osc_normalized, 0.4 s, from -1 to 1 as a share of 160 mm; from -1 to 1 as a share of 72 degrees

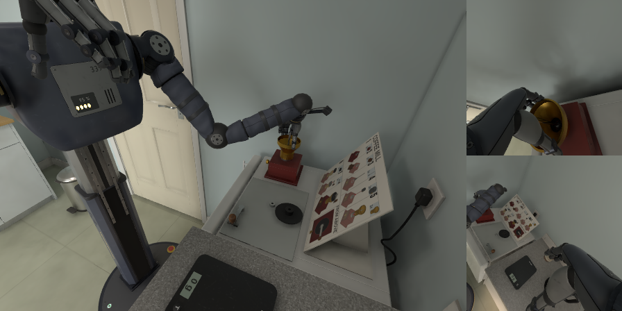R 372 -94 566, 0 0 -100, 82 57 0, 96, tips 15 -12 123, 21 106 124, 4 106 125, -13 107 122, -28 104 102. L 423 587 173, -1 -3 -100, 57 -82 2, 96, tips 16 11 123, 21 -103 125, 4 -102 125, -12 -99 122, -28 -98 105. Base. Camera 714 -215 626, -50 67 -54, 80 60 0

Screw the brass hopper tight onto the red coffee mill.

[0.000, 0.000, 0.000, 0.000, 0.000, 0.000, -1.00, 0.000, 0.000, 0.000, 0.000, 0.000, 0.000, 0.000, 0.000, 0.000, 0.000, 0.000, 0.000, 0.000, 0.000, 0.000, 0.001, -0.024, -0.008, -0.001, 0.000, -0.605, -0.69, -0.003, -0.018, 0.001, 0.001, 0.012, 0.006, 0.000, 0.006, 0.002, 0.000, 0.000, 0.000, 0.000, 0.000, 0.000, 0.000, 0.000, 0.000]
